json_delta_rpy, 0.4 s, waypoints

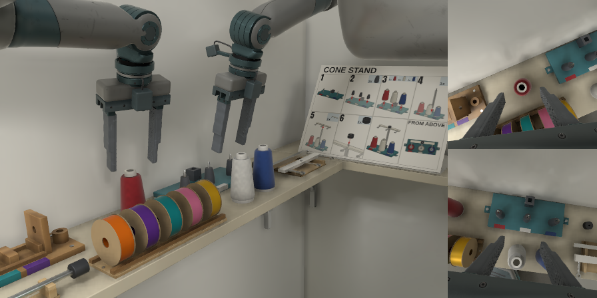R 569 -78 130, 26 5 -96, 20 -98 0, 76. L 576 165 137, 26 -2 -97, -6 -100 0, 76. Base. Camera -198 538 365, 76 -60 -25, -62 -78 -4

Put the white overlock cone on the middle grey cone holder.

{"right": {"position": {"x": -59.4, "y": -5.1, "z": 8.5}, "rotation": {"roll": -0.2, "pitch": 0.4, "yaw": 0.0}}, "left": {"position": {"x": 0.3, "y": 0.1, "z": 0.0}, "rotation": {"roll": 0.1, "pitch": 0.0, "yaw": 0.0}}, "base": {"forward": 0.0, "left": -0.1, "turn_left": 0.0}}
